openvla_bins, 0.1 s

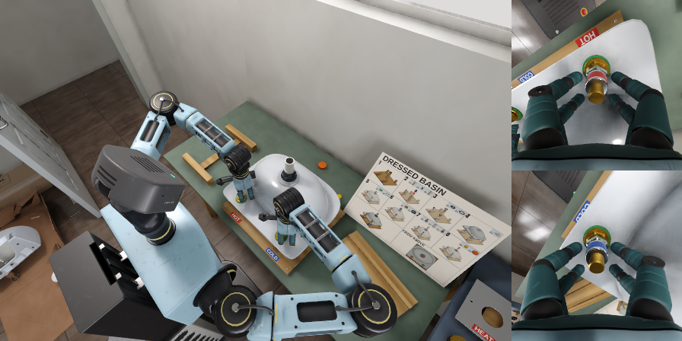R 108 218 891, 7 58 81, 11 -81 58, 38, tips 19 -27 131, 19 27 131, -19 27 131, -19 -27 131. L -42 87 1000, 7 58 81, -24 -78 58, 38, tips 19 27 131, 19 -27 131, -19 -27 131, -19 27 131. Base. Camera 1013, -7 -58 -81

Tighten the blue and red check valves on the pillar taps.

128 128 128 128 128 129 80 128 131 128 128 126 128 128 126 128 128 130 128 128 128 128 128 128 129 81 128 126 128 128 130 128 128 130 128 128 126 128 128 128 128
